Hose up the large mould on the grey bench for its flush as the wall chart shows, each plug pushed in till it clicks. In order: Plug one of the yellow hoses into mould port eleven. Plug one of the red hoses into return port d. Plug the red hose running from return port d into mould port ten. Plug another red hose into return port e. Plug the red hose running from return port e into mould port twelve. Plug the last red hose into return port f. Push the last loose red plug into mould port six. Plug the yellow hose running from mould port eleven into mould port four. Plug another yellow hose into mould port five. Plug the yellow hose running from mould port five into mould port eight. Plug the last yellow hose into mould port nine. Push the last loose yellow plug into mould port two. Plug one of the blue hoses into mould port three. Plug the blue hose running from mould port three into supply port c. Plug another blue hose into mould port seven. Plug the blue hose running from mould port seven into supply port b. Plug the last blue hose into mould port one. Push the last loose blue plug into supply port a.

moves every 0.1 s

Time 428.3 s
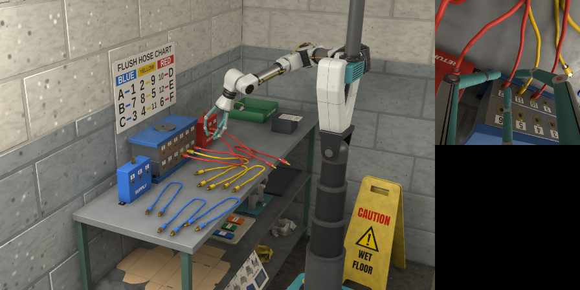C523 R494732832466594504454486412029t500479700i518510699m482511700e604643858

R580497520498506497500e571491520
R581500520498506497500e575491516
R581501520498507497500
R580503519498507497500
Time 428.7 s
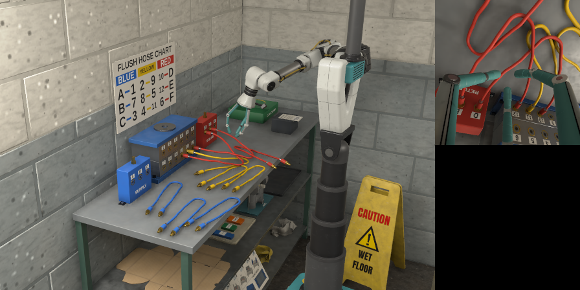C523 R520732839468595504447486416029t500479700i518510699m482511700e627640864

R571514516498506497500
R558525513499505497500
R537532508
R519532504500502498500
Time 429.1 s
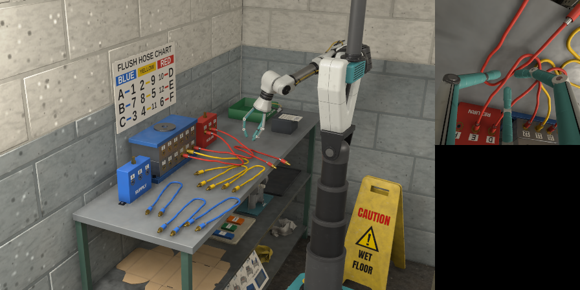C523 R541740844471596504442486420029t500479700i518510699m482511700e645641863

R508523500
hold
R501504499
hold
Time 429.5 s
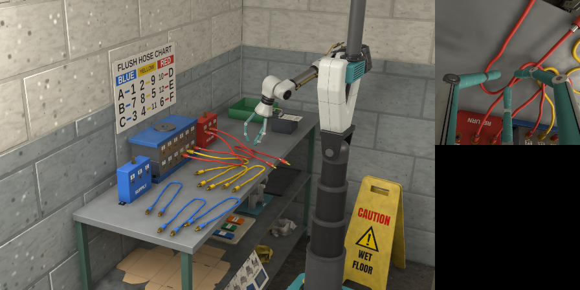C523 R542744844472596504441486420029t500479700i518510699m482511700e645643863

hold
hold
R497502507
R494506516
